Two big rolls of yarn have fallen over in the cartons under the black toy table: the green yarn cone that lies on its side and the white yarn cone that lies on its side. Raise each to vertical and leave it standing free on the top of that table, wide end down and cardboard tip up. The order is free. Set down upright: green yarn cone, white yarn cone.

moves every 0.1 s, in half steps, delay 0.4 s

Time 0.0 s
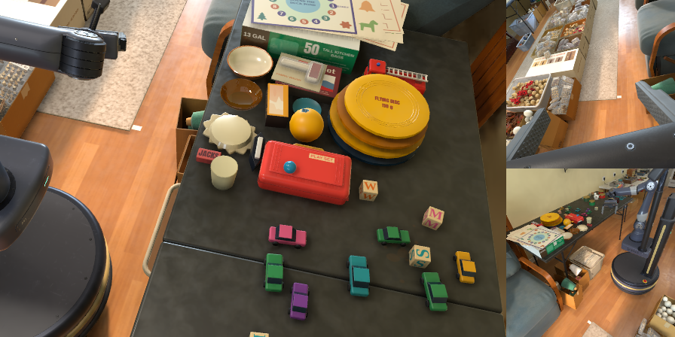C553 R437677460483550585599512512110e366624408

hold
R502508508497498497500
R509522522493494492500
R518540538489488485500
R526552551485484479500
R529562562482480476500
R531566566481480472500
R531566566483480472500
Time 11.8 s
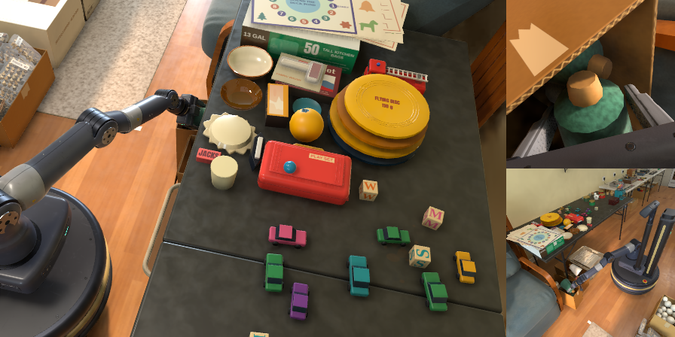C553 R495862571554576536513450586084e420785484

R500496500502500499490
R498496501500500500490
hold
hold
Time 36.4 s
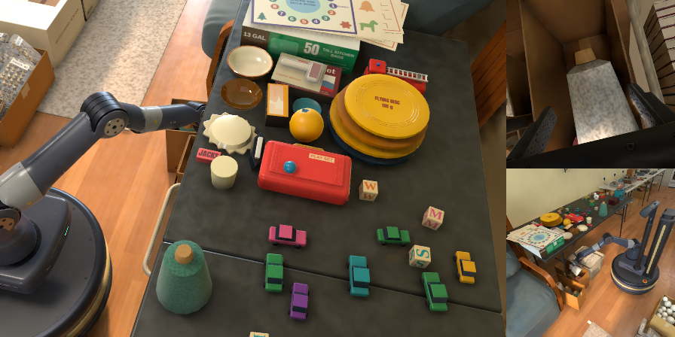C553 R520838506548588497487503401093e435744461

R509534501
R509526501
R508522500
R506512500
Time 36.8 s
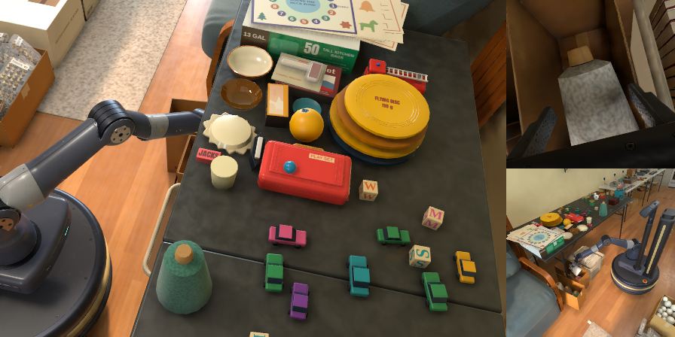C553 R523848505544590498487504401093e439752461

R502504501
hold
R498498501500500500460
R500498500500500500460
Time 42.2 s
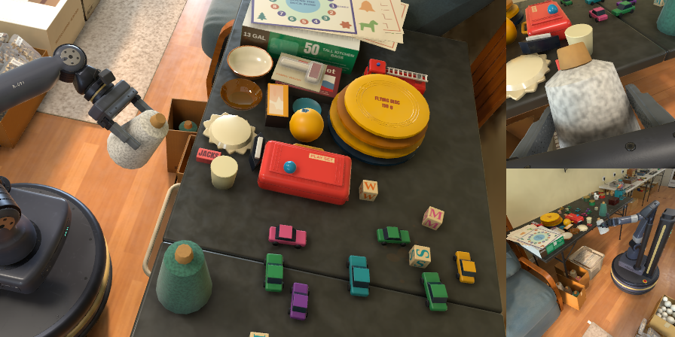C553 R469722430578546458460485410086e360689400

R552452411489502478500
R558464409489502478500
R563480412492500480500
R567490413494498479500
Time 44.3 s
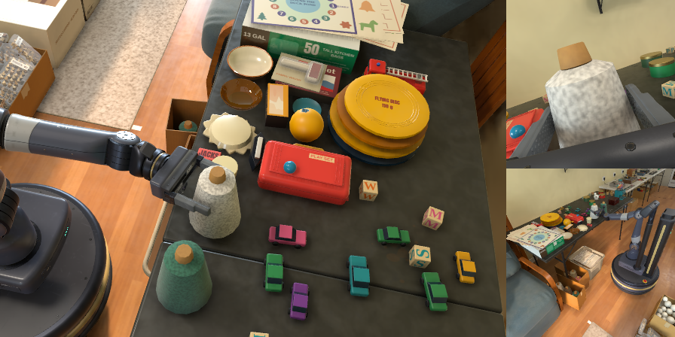C553 R510709383589493455455500411086e377689408

R498514501501500502500
R498514501
hold
hold
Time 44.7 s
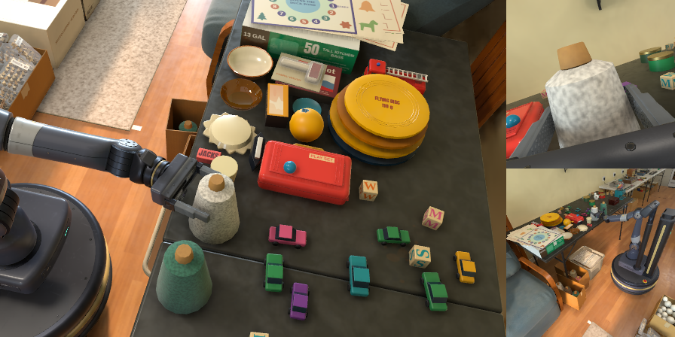C553 R510714383589493455455501411086e379689409

R496510501501500504510
R496504501501500504524
hold
hold
hold
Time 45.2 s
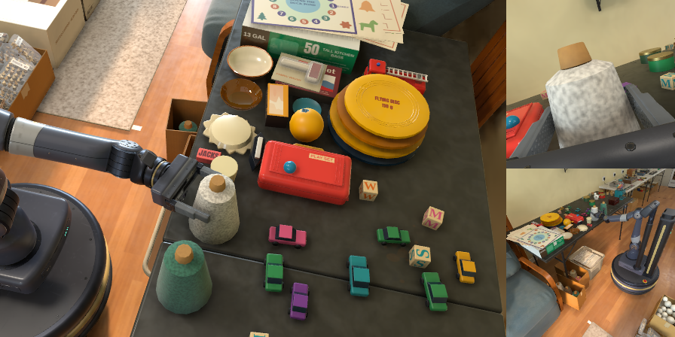C553 R510714383589492455455501411086e379689408

R498500501
R481498508
R462494518
R442486528
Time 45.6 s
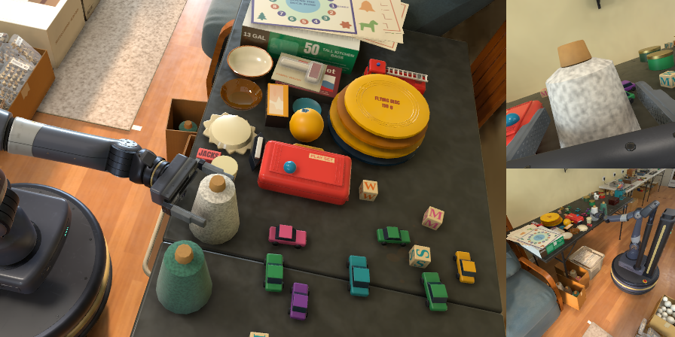C553 R510715383589494455455500411110e378689409

R429476534
R431464534
R440456529
R456460522
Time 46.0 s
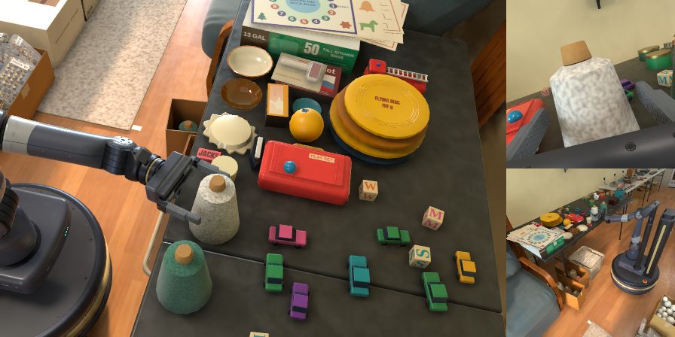C553 R506714385589494455455500411110e374689409

R472472513
R487486506
R496496501
hold
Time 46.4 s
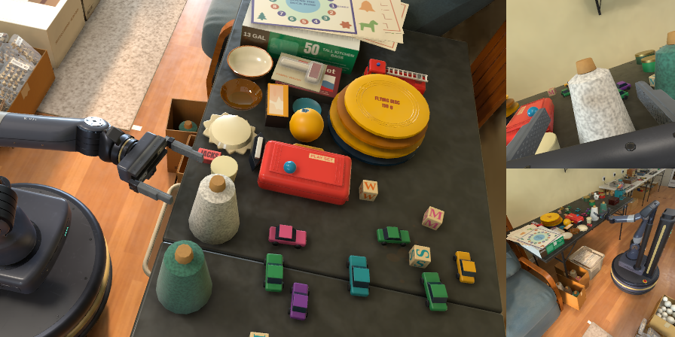C553 R492707392589494455455501411110e358689407

hold
hold
hold
hold
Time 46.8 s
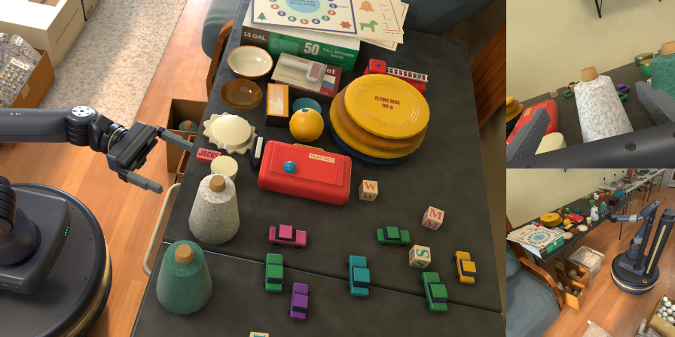C553 R488704394589494455455501411110e354690406

hold
hold
hold
hold
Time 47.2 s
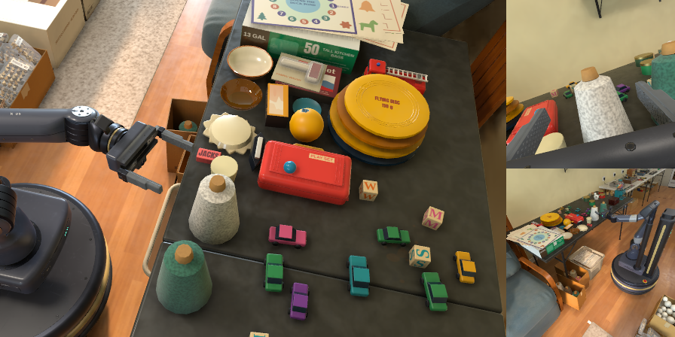C553 R488704394589494455455501411110e354690406

hold
hold
hold
hold
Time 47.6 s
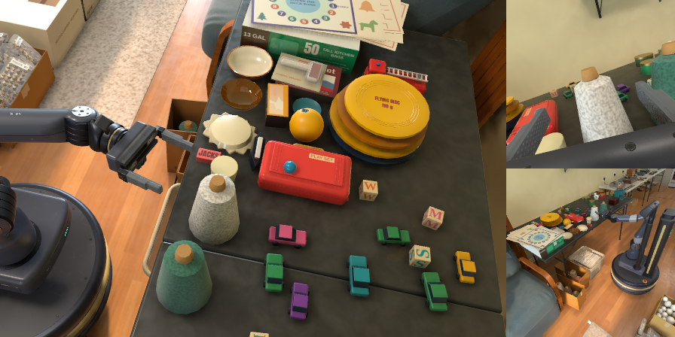C553 R488704394589494455455501411110e354690406

done
